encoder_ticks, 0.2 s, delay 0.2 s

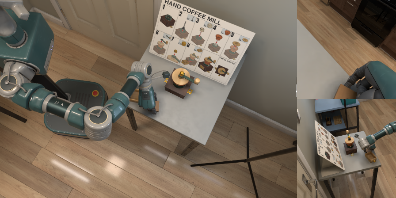R joints 91 18 -113 91 -114 98 -15, 572 -78 18, 24 2 -97, 11 -99 0, 30, tips 15 16 124, 16 77 126, 6 45 63, -10 42 56, -22 41 51. Torso joints 628. Base. Camera 612 -424 1283, -6 28 -96, 99 15 -2
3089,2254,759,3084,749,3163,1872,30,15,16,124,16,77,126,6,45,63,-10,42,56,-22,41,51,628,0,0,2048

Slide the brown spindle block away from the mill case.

3090,2255,759,3085,750,3164,1872,35,15,12,124,16,81,126,6,45,63,-10,42,56,-22,41,52,628,0,0,2048
